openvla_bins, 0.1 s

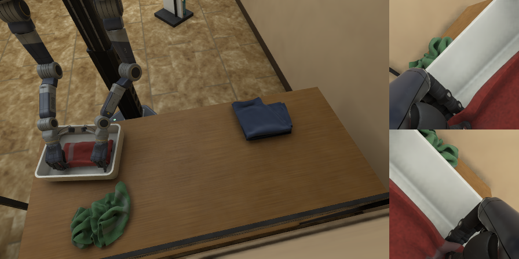R -690 195 1106, 2 71 70, 24 68 -69, 5, tips 9 33 125, 20 51 126, 3 55 128, -13 49 122, -28 49 109. L -495 187 1107, 2 71 70, 18 -69 70, 4, tips 21 -28 124, 23 -49 125, 3 -46 125, -13 -47 122, -28 -88 110. Base. Camera 1079, -1 -50 -86

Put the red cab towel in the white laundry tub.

128 128 126 128 128 128 0 127 121 132 129 135 130 128 133 129 128 133 129 127 133 129 128 128 126 128 128 128 0 128 133 131 129 121 131 128 122 130 127 123 129 128 130 128 128 128 128
